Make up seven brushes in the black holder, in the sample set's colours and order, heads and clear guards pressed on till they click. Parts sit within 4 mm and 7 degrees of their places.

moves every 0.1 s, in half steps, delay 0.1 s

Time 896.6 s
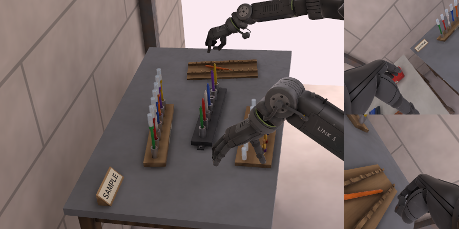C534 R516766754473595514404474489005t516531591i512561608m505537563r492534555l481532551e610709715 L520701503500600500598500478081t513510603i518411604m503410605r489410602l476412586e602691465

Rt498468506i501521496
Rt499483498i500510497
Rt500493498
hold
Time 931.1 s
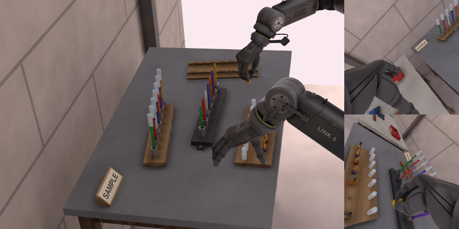C534 R540744665493600501420495441003t513532604i520546605m505549606r492534549l482534544e624703719 L520701503500600500598500478081t513510603i518411604m503410605r489410602l476412586e602691465

R415462593503500510500
R417472591502500508500
R420482588502502508500m500493497r499501499
R431498574
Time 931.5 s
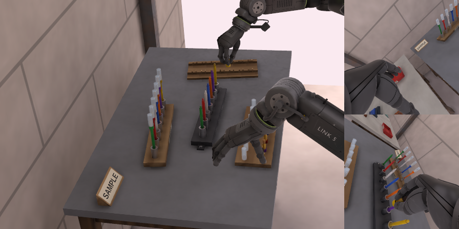C534 R525737681488599501420491441003t513532604i520546605m505549606r492535548l482535543e618704718 L520701503500600500598500478081t513510603i518411604m503410605r489410602l476412586e602691465

R446510560
R468514535
R486510516
R497506505
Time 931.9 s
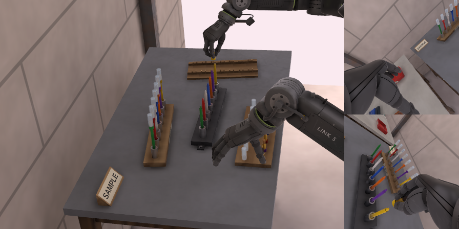C534 R514737692486599501420489441003t513532604i520546605m505549606r491535547l482535543e610707716 L520701503500600500598500478081t513510603i518411604m503410605r489410602l476412586e602691465

R501502502501500502500
R502502499
hold
hold
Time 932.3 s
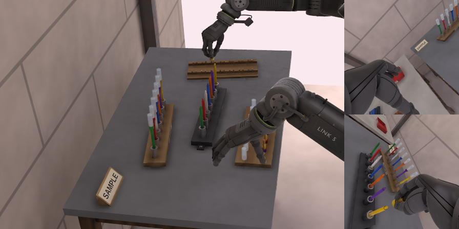C534 R514737693485599501420489441003t513532604i520546605m505549606r491535547l482535543e610708716 L520701503500600500598500478081t513510603i518411604m503410605r489410602l476412586e602691465

R510506499502500501500
R518512499
R519518501
R511520501
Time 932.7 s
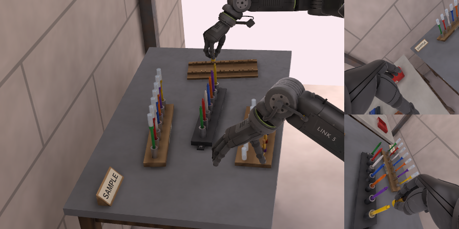C534 R515739693485599502420489441003t513532604i520546605m505549606r491535547l482535543e611707716 L520701503500600500598500478081t513510603i518411604m503410605r489410602l476412586e602691465

R504520501
R502520499
R500520500
R500518500
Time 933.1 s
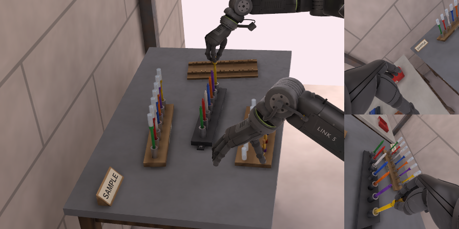C534 R516742693484599502420489441003t513532604i520546605m505549606r491535547l482535543e613708716 L520701503500600500598500478081t513510603i518411604m503410605r489410602l476412586e602691465

R500516500
hold
hold
hold
Rt501509497i499497499r500501500
